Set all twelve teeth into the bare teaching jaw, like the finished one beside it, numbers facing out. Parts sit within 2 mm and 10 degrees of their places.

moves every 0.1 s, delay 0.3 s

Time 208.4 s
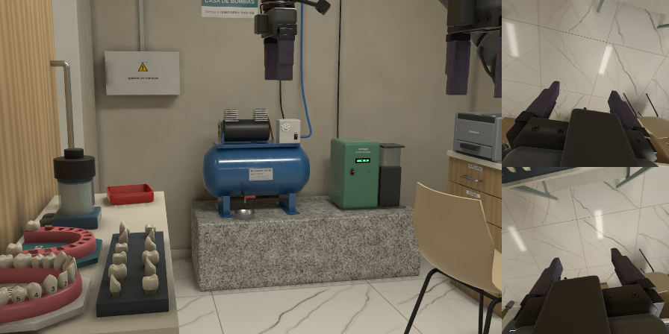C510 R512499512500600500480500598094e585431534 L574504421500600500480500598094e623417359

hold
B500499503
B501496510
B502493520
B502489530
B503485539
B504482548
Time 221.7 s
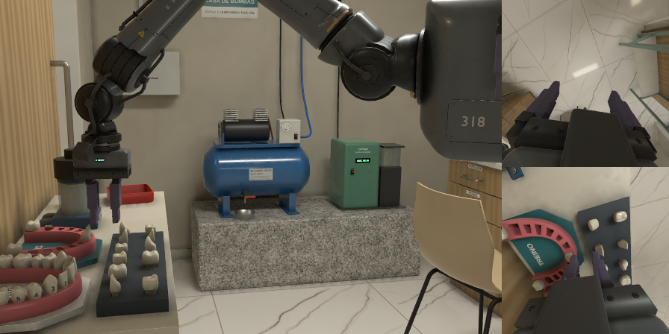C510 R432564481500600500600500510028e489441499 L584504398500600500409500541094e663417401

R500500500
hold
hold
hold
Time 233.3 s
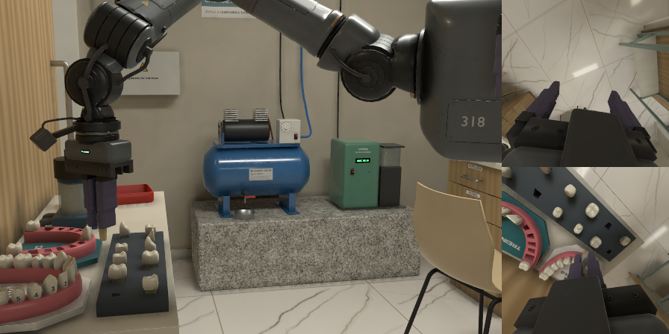C510 R439555446500600499581500441013e482450499 L584504398500600500409500541094e664417401

R477501547500555500500
R478502546501554500500
R479502543501550500500
R481501538501544500500
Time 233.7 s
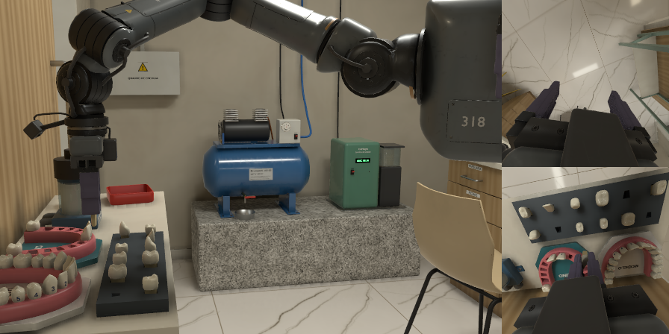C510 R429555467500600499510499401013e482457514 L584504398500600500409500541094e664417401

R487501528500532500500
R492501517500520500500
R496501507501509500500
hold
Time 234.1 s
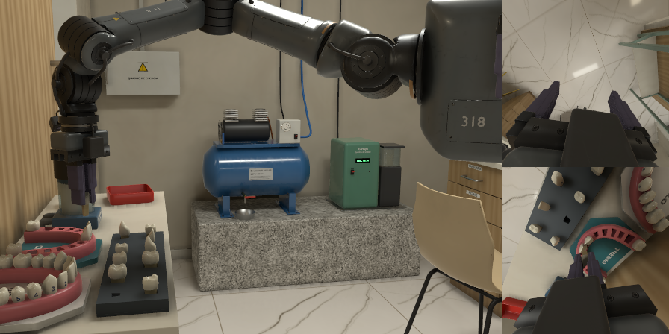C510 R421556484500600500444500417013e482463521 L584504398500600500409500541094e664417401

R500500500500500501500
hold
hold
hold
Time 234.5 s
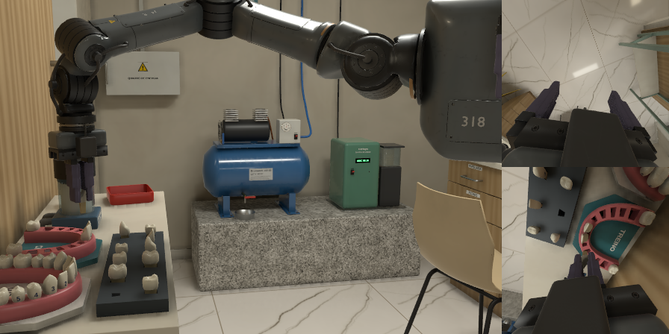C510 R418556491500600500425500434013e482465522 L584504398500600500409500541094e663417401

hold
hold
R501505499
R501512499500500499500
R501517499
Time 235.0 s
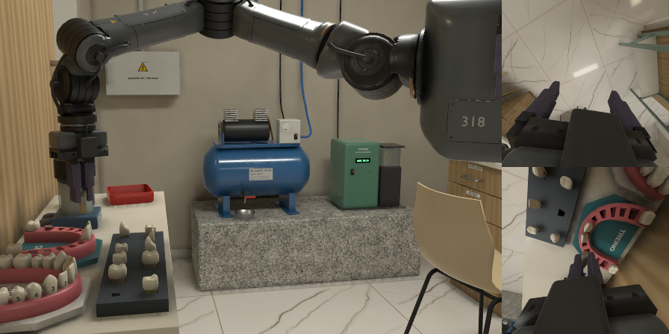C510 R418556491500600500425500434013e482464523 L584504398500600500409500541094e663417401

R500519500
R500520500
R500518500
R500514500
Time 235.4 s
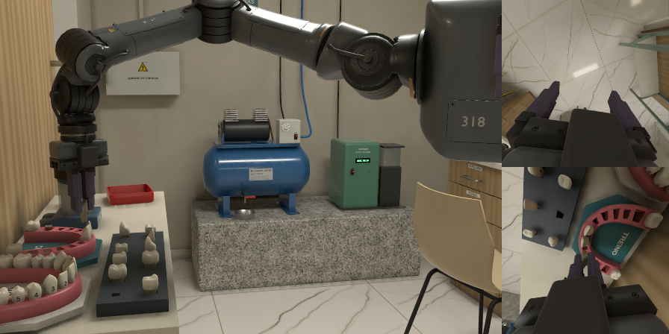C510 R418561491501600500425500434013e481467522 L584504398500600500409500541094e663417401

R500511500
R500509500
R500506500
R500503500
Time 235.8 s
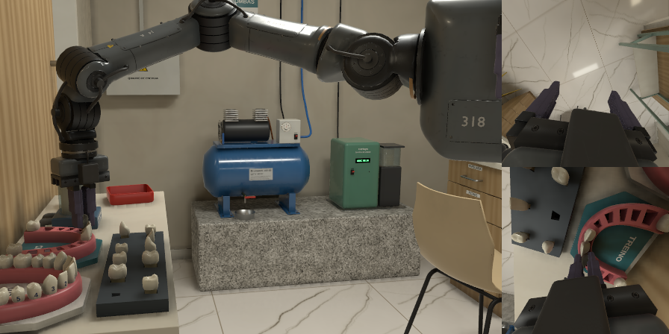C510 R418569491501600500425500434013e480471522 L584504398500600500409500541094e663417401

hold
hold
hold
R500500500500500500510
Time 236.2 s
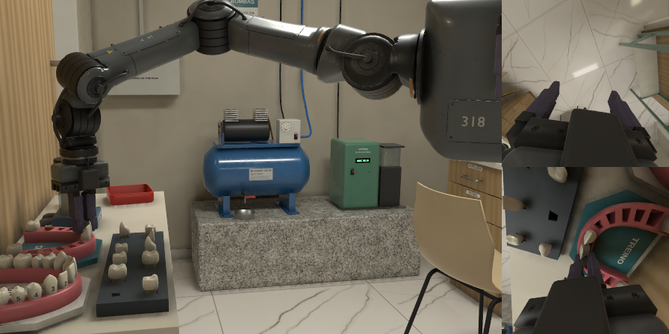C510 R418571491500600500425500434013e479472522 L584504398500600500409500541094e663417401

hold
hold
hold
hold
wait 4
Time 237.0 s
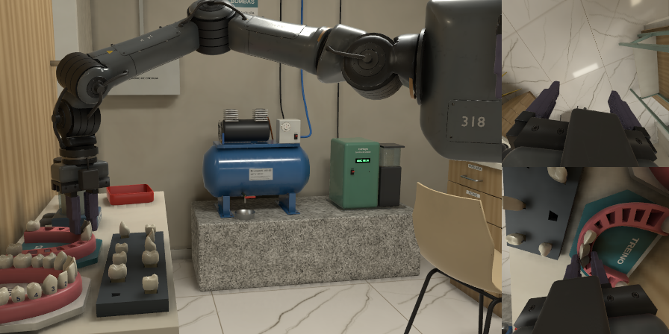C510 R418571491500600500425500434023e479472522 L584504398500600500409500541094e663417401

R500493500
R500485500
R500481500
R501482500500501500503
